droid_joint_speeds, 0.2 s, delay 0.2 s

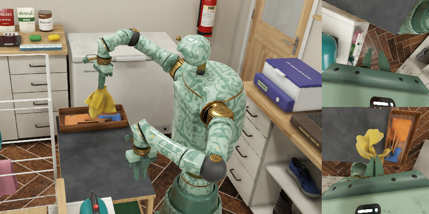R joints 125 44 -97 101 146 -117 79, 482 -211 309, 9 0 -100, 29 -96 3, 3. L joints 97 67 -85 123 130 -115 14, 402 296 168, -1 0 -100, -99 -17 1, 20. Torso joints 318. Base. Camera 712 1372 1132, -28 -82 -50, -96 28 8

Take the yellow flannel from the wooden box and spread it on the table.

[-0.07, -0.34, 0.05, -0.06, -0.06, 0.12, -0.01, 0.96, 0.00, 0.00, 0.00, 0.00, 0.00, 0.00, 0.00, 0.82, 0.000, 0.000, 0.000, 0.00]
